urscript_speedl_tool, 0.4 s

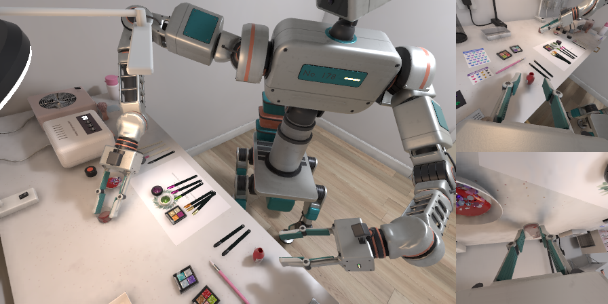R -286 605 389, -16 61 -78, 98 0 -20, 39. L 211 546 272, -86 50 13, 15 0 99, 56. Camera 633, 7 66 74, 99 -11 0

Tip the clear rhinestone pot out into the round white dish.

speedl(in_tool([0.002, 0.000, 0.002, 0.00, 0.02, 0.00]), a=5) # right
rq_move(138) # right
speedl(in_tool([0.000, 0.000, 0.000, 0.00, 0.00, 0.00]), a=5) # left
rq_move(155) # left
